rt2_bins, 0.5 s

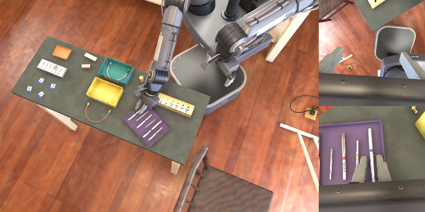R 621 193 21, 56 11 -82, 20 -98 1, 17. L 316 316 313, 0 0 -100, 0 -100 0, 110. Camera 723 611 1227, -15 -30 -94, -86 51 -3

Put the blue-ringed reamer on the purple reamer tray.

0 121 127 171 128 128 128 215 128 128 128 128 128 128 0
